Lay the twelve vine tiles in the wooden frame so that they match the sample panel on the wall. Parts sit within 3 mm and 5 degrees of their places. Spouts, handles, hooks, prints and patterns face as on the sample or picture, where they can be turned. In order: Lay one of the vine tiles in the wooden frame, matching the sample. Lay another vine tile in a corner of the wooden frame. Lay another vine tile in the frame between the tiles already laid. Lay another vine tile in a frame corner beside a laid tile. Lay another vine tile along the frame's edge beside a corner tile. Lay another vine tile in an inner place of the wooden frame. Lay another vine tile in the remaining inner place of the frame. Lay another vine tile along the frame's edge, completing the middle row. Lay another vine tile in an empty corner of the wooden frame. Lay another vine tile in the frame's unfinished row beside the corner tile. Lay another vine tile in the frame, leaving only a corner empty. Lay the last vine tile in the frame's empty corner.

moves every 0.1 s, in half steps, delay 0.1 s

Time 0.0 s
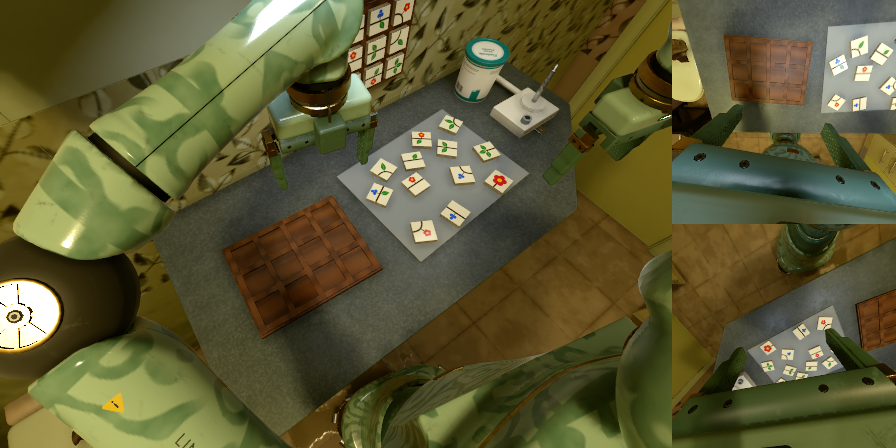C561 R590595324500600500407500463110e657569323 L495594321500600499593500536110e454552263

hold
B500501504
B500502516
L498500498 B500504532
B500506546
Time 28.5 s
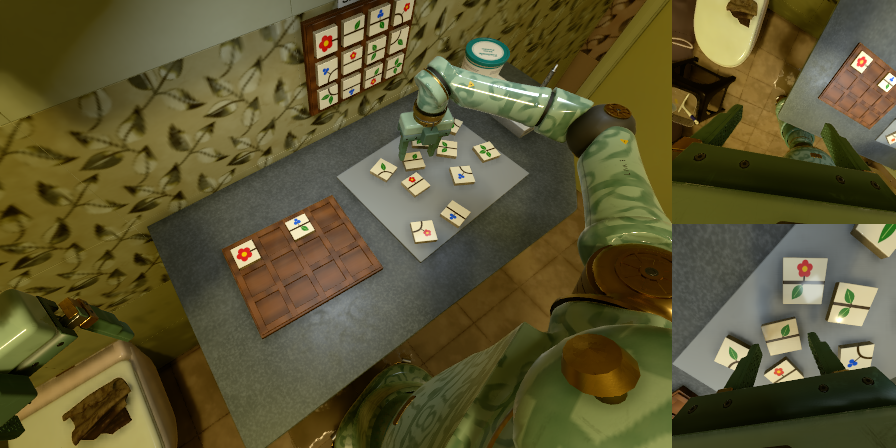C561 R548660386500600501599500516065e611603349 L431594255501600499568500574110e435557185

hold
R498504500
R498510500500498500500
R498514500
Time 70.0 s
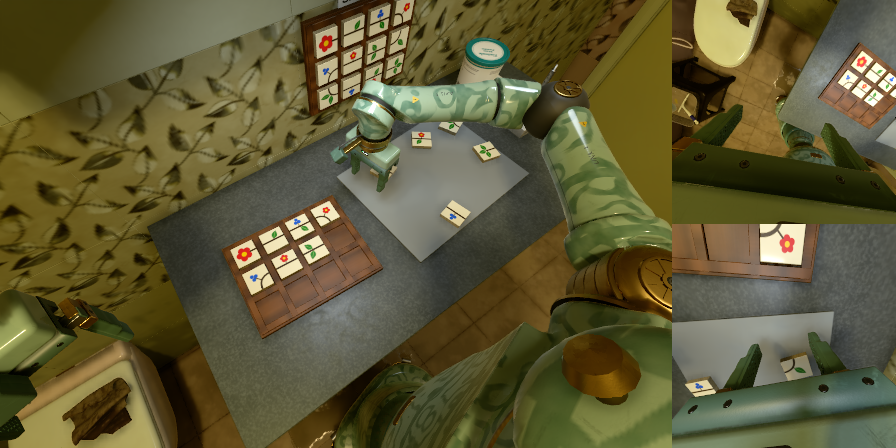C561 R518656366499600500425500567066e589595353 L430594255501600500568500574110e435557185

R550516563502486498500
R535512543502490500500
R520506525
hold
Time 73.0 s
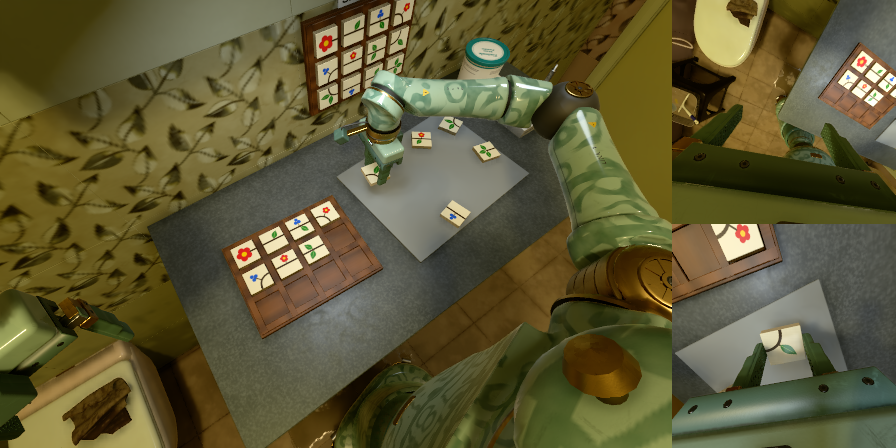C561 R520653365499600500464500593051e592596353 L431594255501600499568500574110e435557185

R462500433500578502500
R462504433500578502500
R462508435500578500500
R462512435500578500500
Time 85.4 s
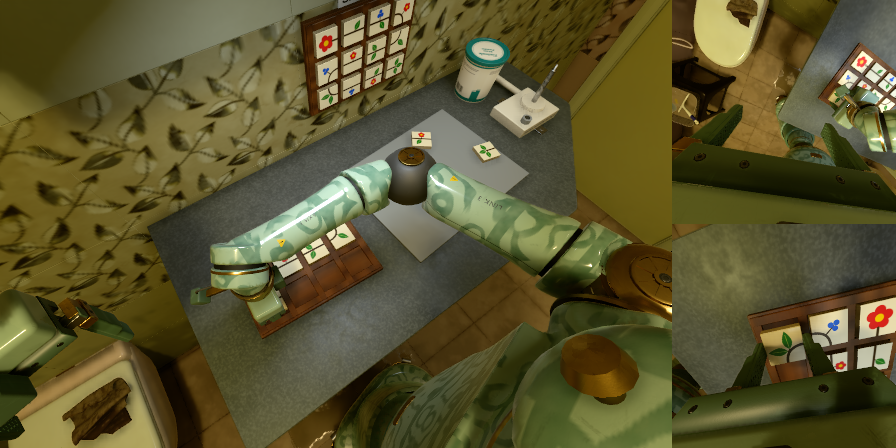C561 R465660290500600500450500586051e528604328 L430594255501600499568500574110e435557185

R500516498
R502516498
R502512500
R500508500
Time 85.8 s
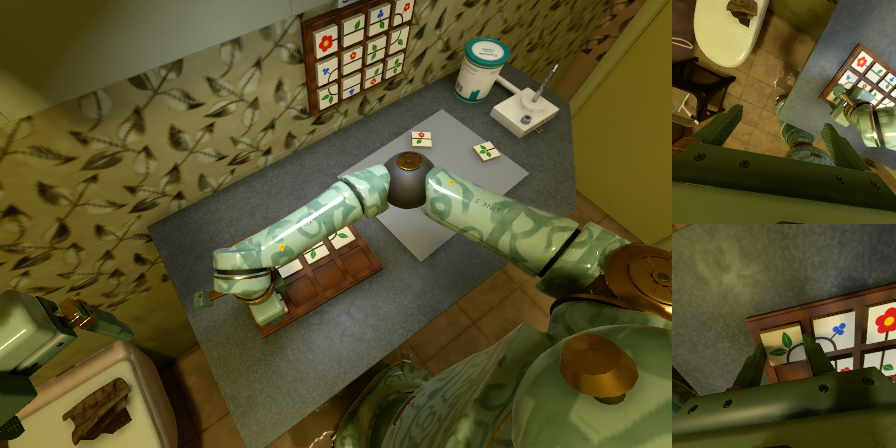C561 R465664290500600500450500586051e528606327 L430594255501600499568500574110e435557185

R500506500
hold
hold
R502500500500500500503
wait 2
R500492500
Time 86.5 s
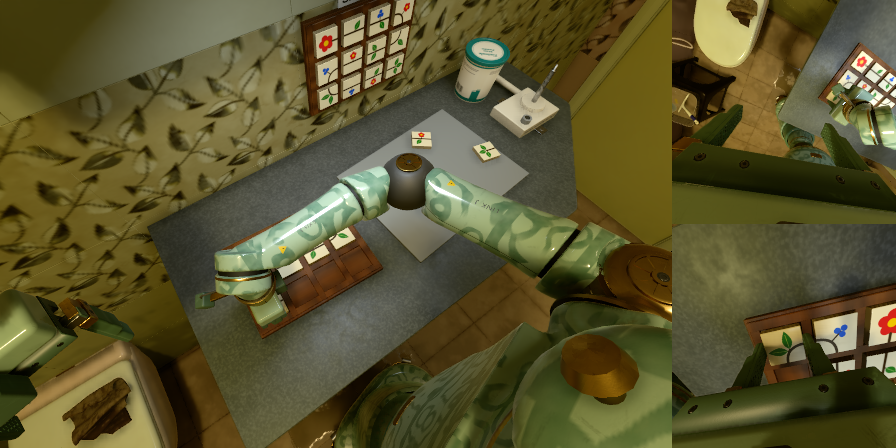C561 R465665290500600500450500586051e528607327 L431594255501600499568500574110e435557185

R500482500
R502470500498502502500
R509462503500504502500
R524462513500508500500
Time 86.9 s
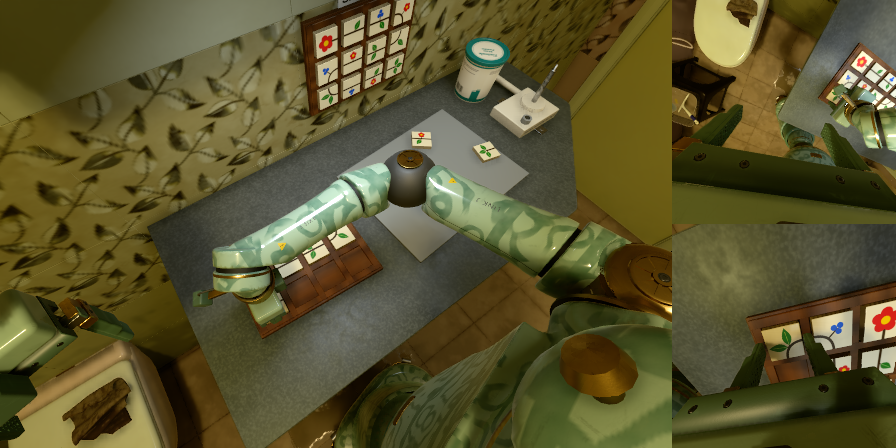C561 R465661290499600500450500587054e528605328 L430594255501600499568500574110e435557185

R542464522500514498512e533492533
R561476531500520500500e549500545
R579488539500526500500e567504555
R592494547498532498500e581508557
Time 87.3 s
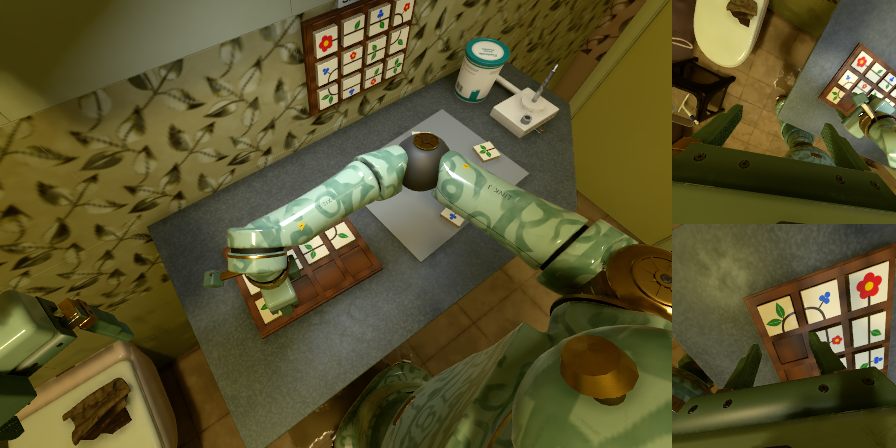C561 R474654295499600500459499591066e535603335 L430594255501600500568500574110e435557185

R601498552500536498500e593510555
R605500553500536498500
R605500555500536498500
R607500555500536498500
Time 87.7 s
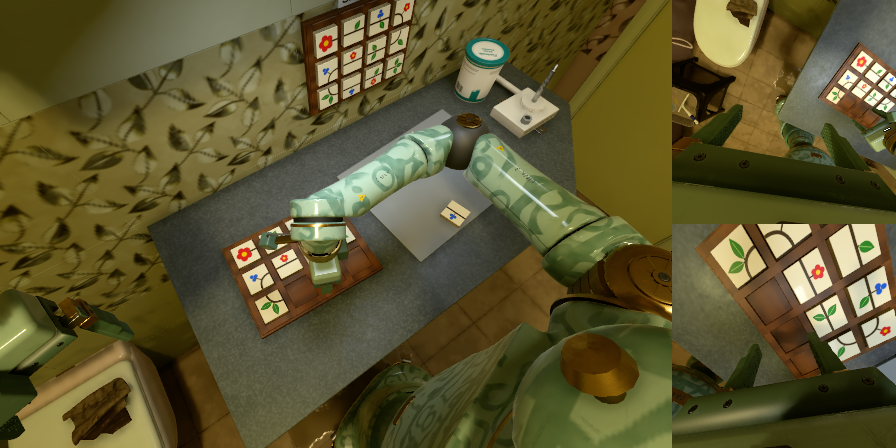C561 R494653306499600500484500599066e556605347 L431594255501600500568500574110e435557185

R607500555500538498500
R608500557500538498500
R607500555500536498500
R609500555500536498500
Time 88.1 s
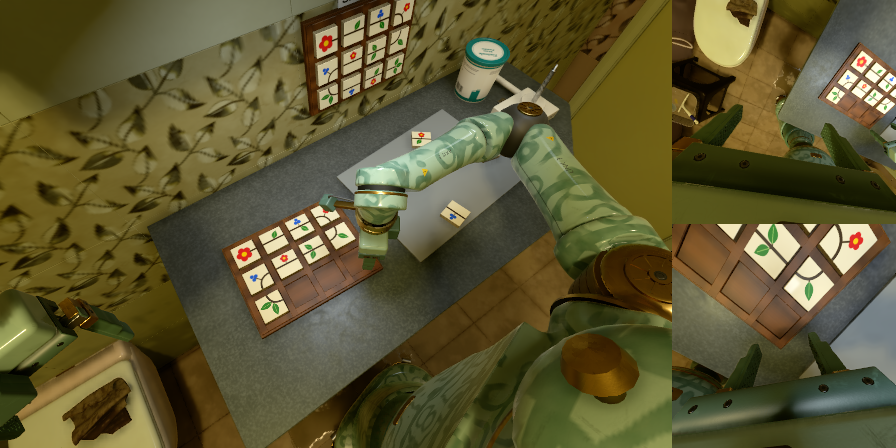C561 R515653317499600500508500600066e582605353 L431594255501600500568500574110e435557185

R607500555500538498500
R608502557500538498500
R605508555502536498500
R601514554502534498500
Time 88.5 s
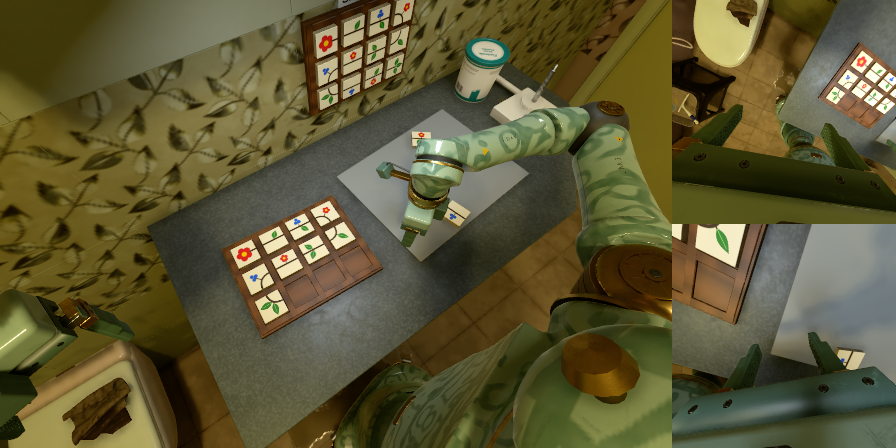C561 R541654331499600500539501592066e612601348 L431594255501600500568500574110e435557185

R596516550500532500500
R583516542500528500500
R568516534502524498500
R548514525502518498500
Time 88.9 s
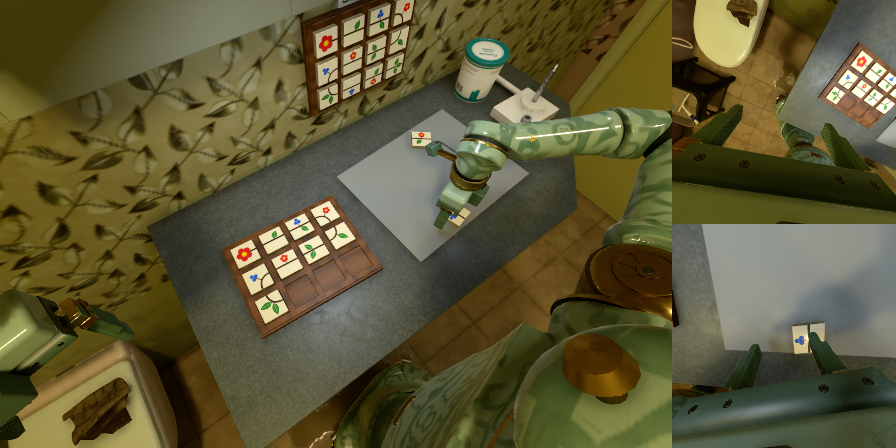C561 R561657342499600500560501580066e634594337 L431594255501600500568500574110e435557185

R531510516500510500500
R515504508500504500500
hold
hold
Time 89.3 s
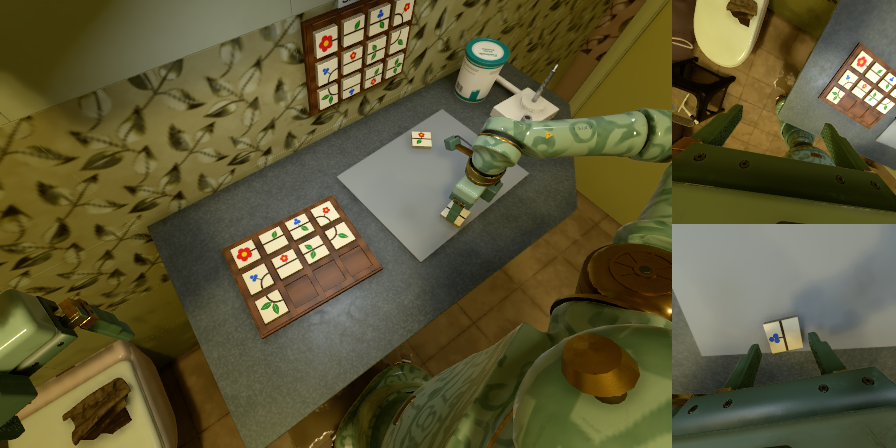C561 R569660346500600500567500574066e639591332 L431594255501600499568500574110e435557185

hold
hold
R500500498
R498500498
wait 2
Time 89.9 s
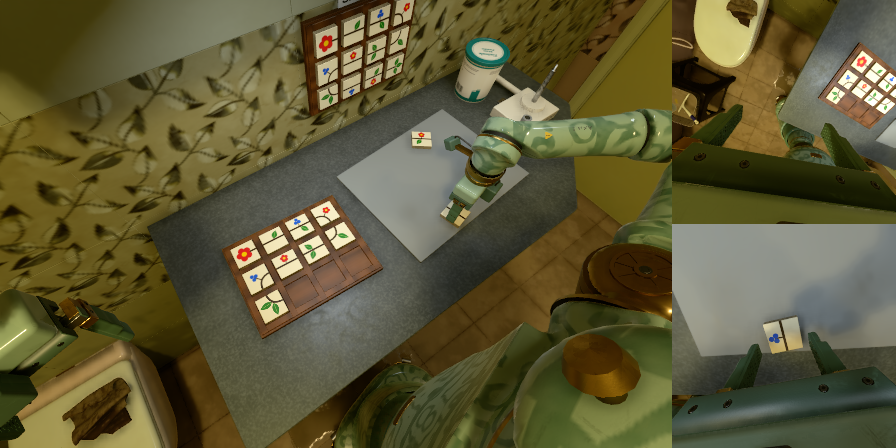C561 R569660346500600500567500574066e639591332 L431594255501600499568500574110e435557185

hold
R500506500
R498512502
R498516502
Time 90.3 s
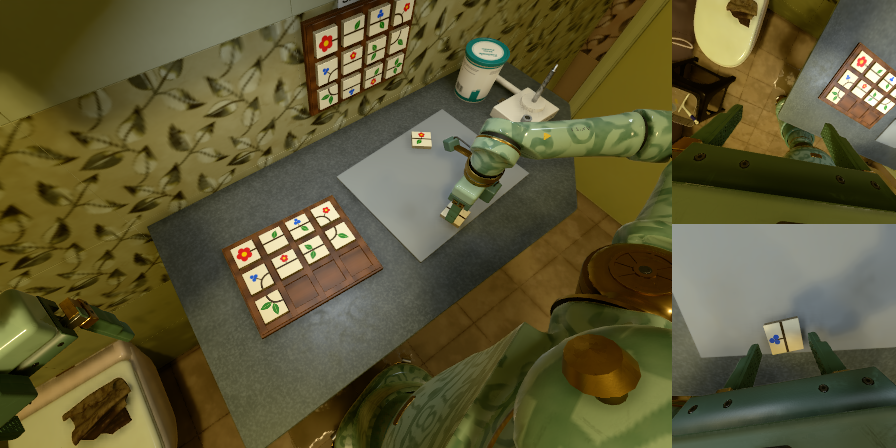C561 R568660346500600500567500574066e639592332 L431594255501600499568500574110e435557185

R500518502
R500516500
R500514500
R500512500
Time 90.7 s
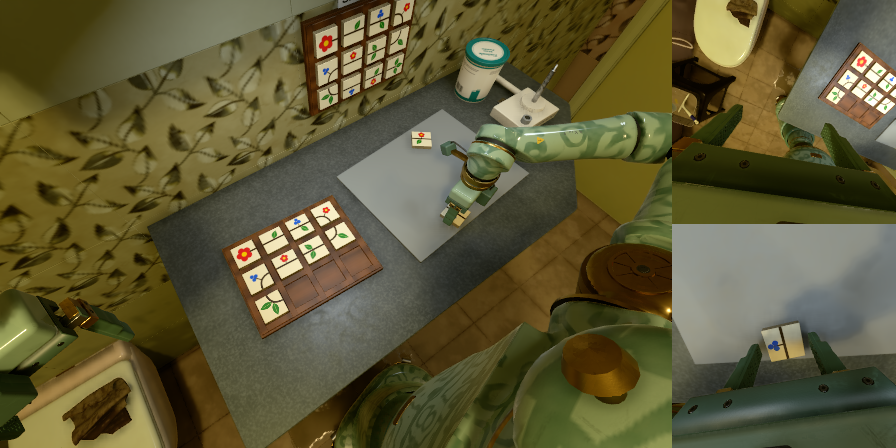C561 R568664347500600500567500574066e638592333 L431594255501600499568500574110e435557185

R502508500500500500483
R502504500
hold
R500500500500500500497
hold
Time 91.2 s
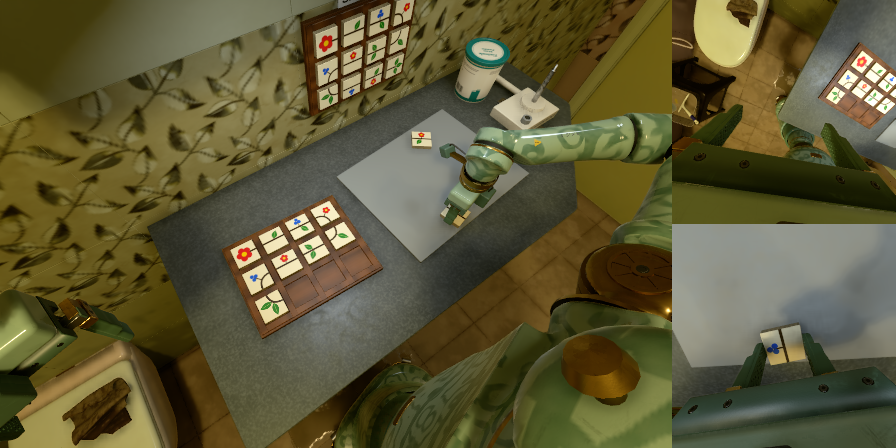C561 R568666347500600500567500574051e638593334 L431594255501600500568500574110e435557185

R500492500
R500482498
R497470496500498500500
R491462493500496500500
R472458486500488500500
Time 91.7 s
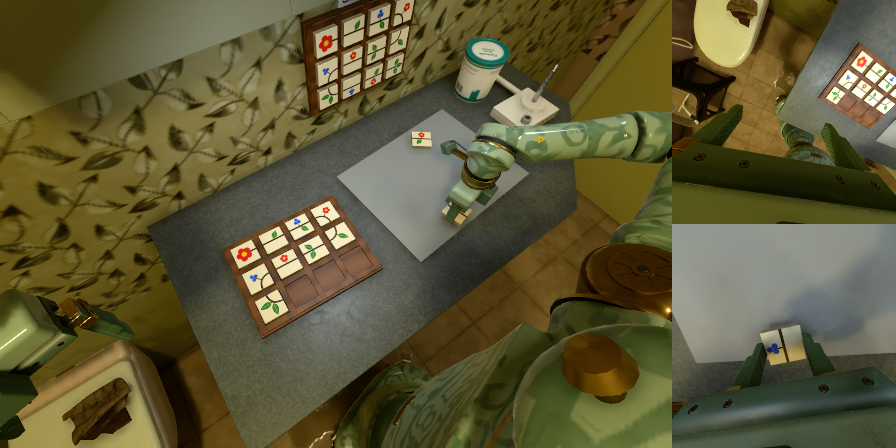C561 R568662347500600500567500575051e638592333 L431594255501600499568500574110e435557185

R450460475500480500500
R427470460500472500500
R410482453500464500500
R399492446500458500500
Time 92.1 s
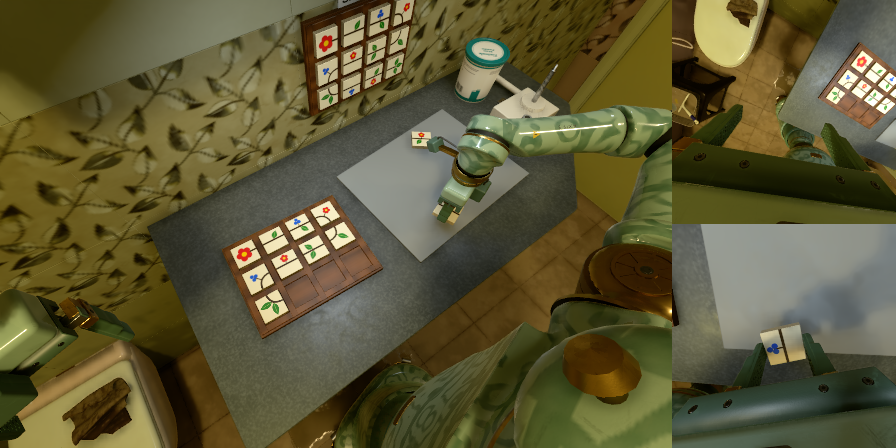C561 R558654341500600501555500583051e631596339 L431594255501600499568500574110e435557185

R392498443498456500500e376534553
R392500441498456500500
R394498443500456502500
R392500441500456502500
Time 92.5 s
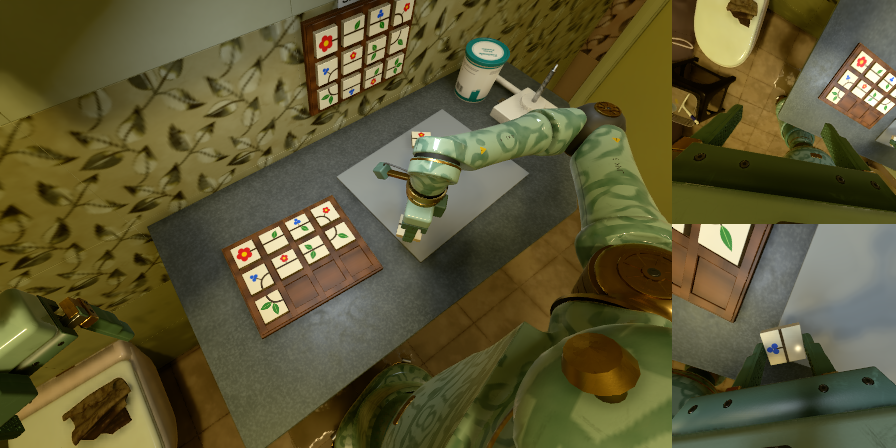C561 R535653329500600500525500597051e604604351 L431594255501600499568500574110e435557185

R390500442500456502500
R392504443500456500500
R392508443498456500500
R392512443498456502500
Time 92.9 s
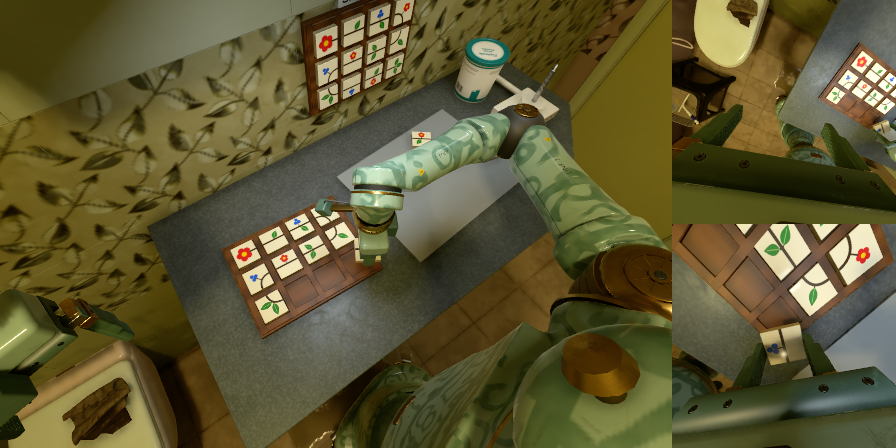C561 R511654316501600501491499600051e574606352 L431594255501600499568500574110e435557185

R397518445500458502500
R408520451500462502500
R421518457498468502500
R443514470498478502500
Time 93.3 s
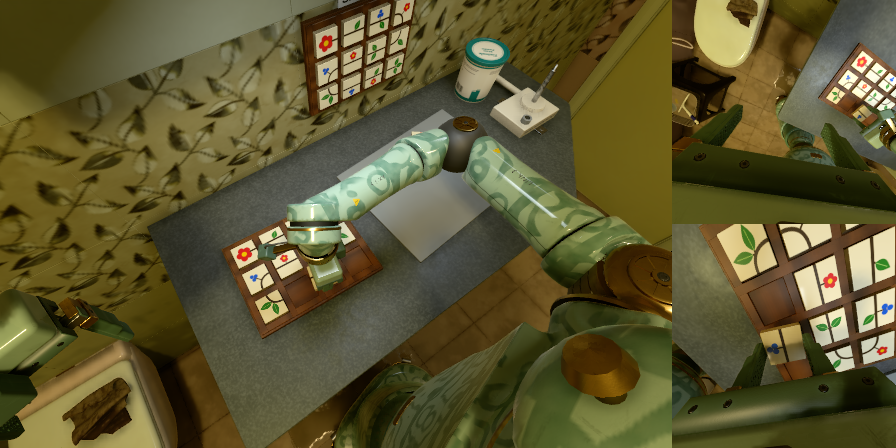C561 R489657304501600500460500592051e549606344 L430594255501600499568500574110e435557185

R463510483500486502500
R483506494500492502500
hold
hold
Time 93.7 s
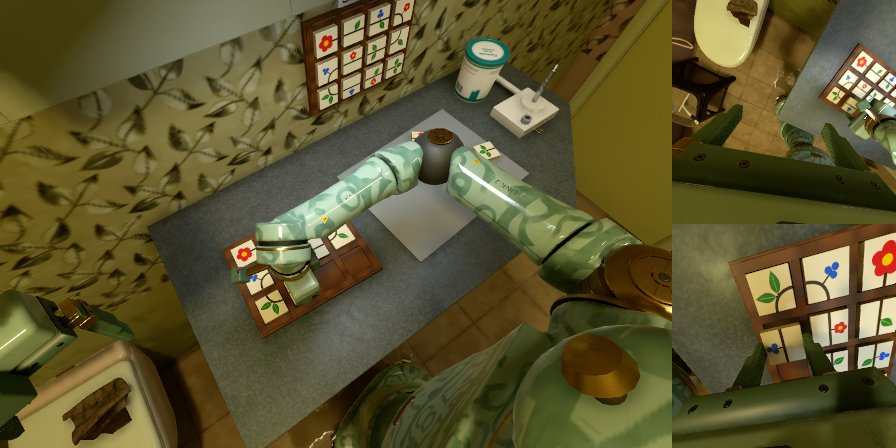C561 R480659299501600500450500586051e541606338 L430594255501600499568500574110e435557185

R502498500
hold
hold
R502504500
R502510500
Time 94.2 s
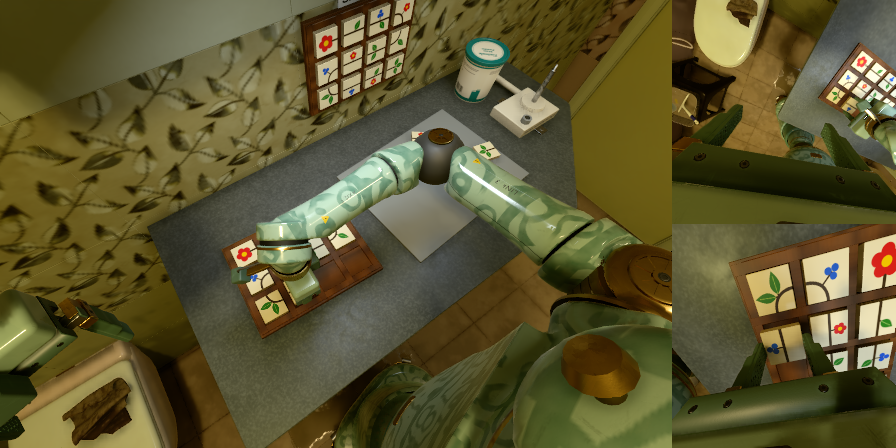C561 R480659299500600500449500586051e541606339 L430594255501600499568500574110e435557185

R502514498500502500500
R500516498
R500514498
R502512500
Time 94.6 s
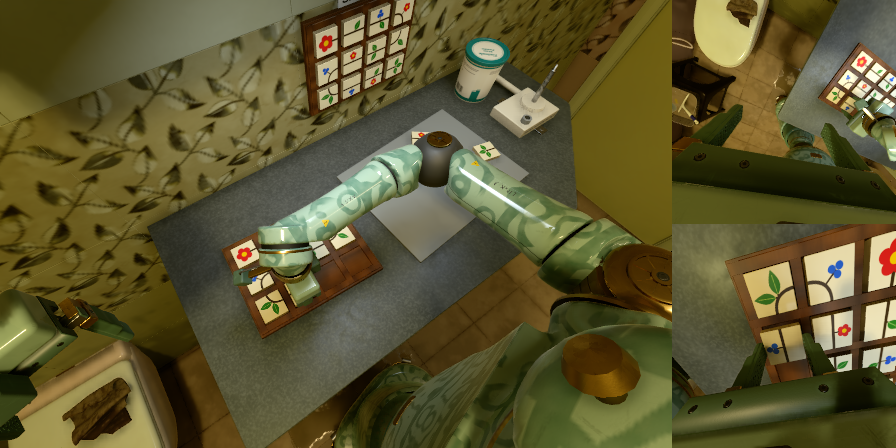C561 R480662299500600500450500587051e541608338 L431594255501600499568500574110e435557185

R502510500
R502508500
hold
hold
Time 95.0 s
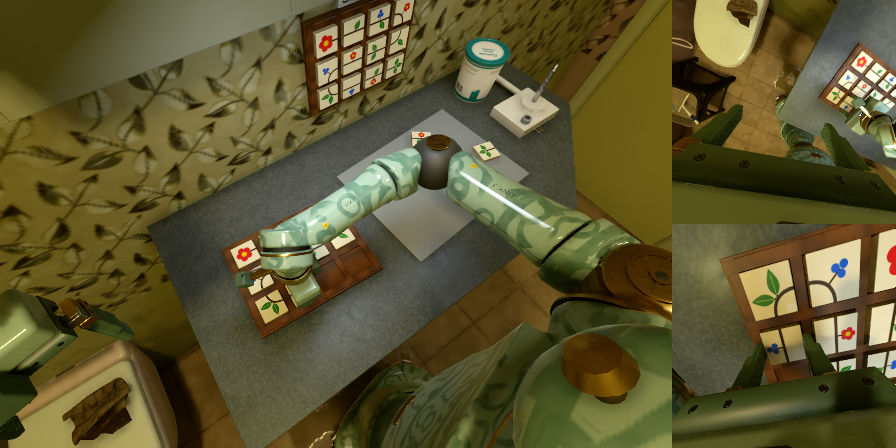C561 R480665299500600500450500587051e542609338 L431594255501600499568500574110e435557185

R500498500
hold
hold
hold
R502500498500500500503
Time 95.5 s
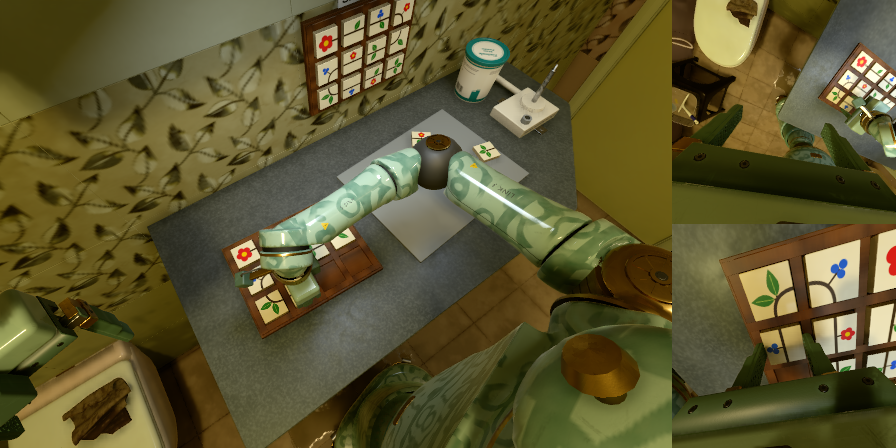C561 R479665299500600500450500587051e541609338 L430594255501600499568500574110e435557185

hold
hold
R502494500
R502486500
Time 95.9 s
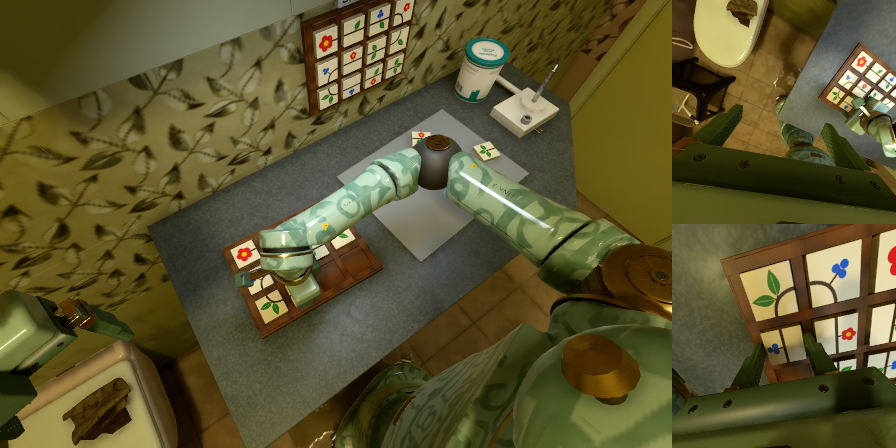C561 R480665299500600500450500587054e541609338 L431594255501600499568500574110e435557185

R502476502
R503466504
R510462515500502500500
R523462529500506500512
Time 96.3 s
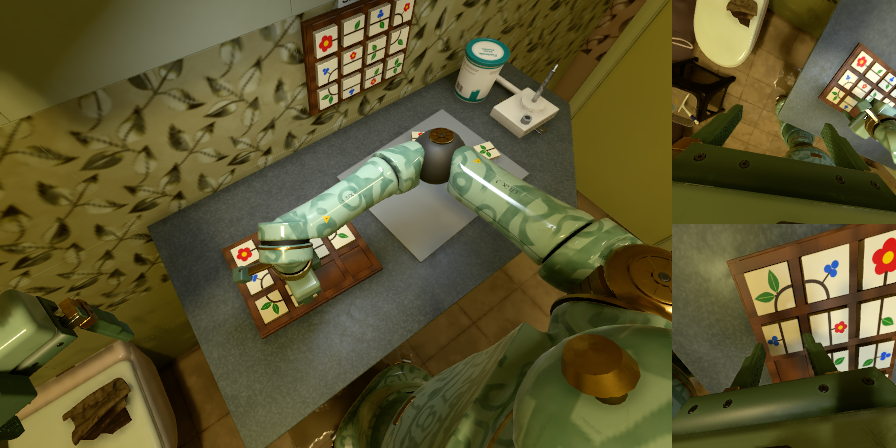C561 R480660299500600500450500587054e542606339 L431594255501600499568500574110e435557185

R535472547500508500500
R548484564500510500500
R558492578500512500500
R563498586500514500500
